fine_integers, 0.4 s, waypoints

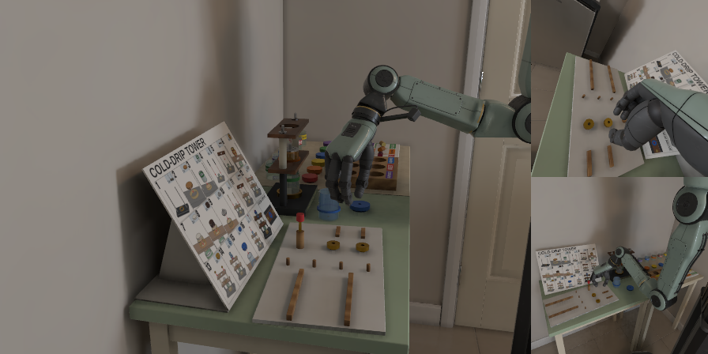R 485 -104 131, -1 0 -100, 92 40 -1, 30, tips 20 33 148, 30 81 149, 8 83 149, -14 48 78. Base. Camera 1053 879 529, -33 -89 -30, -94 35 -1
48472,-10422,13107,-17199,-26165,64,3033,1974,3264,14759,3036,8145,14926,829,8269,14897,-1355,4820,7825,0,0,0

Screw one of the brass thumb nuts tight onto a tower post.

47535,-6260,5795,-15660,-27231,-15,3587,1969,2905,14833,3036,8308,14981,831,8378,14956,-1352,4892,7941,-8,0,0
